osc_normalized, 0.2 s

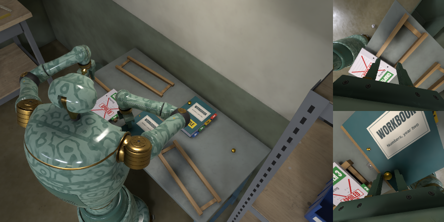R 347 -28 68, 0 0 -100, -71 -71 0, 33. L 484 269 141, 0 0 -100, 100 0 0, 44. Base. Camera -377 -526 1353, 55 21 -81, 37 -93 1

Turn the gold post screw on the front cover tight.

[0.003, -0.002, 0.001, 0.002, 0.006, 0.661, 0.39, 0.000, 0.000, 0.000, 0.000, 0.000, 0.000, 0.19, 0.000, 0.000, 0.000]
